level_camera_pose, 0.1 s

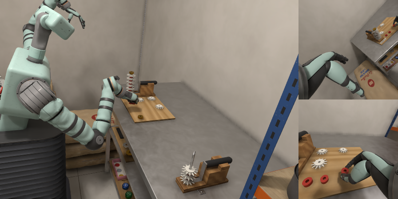R -26 569 1144, 13 78 61, 98 0 -21, 8, tips 13 25 104, 13 55 105, 6 37 58. L -444 246 1483, 0 100 0, -92 0 -38, 81, tips 13 10 103, 18 -89 104, 3 -89 105. Base. Camera 619, 5 43 90, 99 -11 0
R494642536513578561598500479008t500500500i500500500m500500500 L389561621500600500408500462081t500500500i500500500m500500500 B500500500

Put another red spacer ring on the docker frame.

R497637527517579560596500473000t501503500i500496499
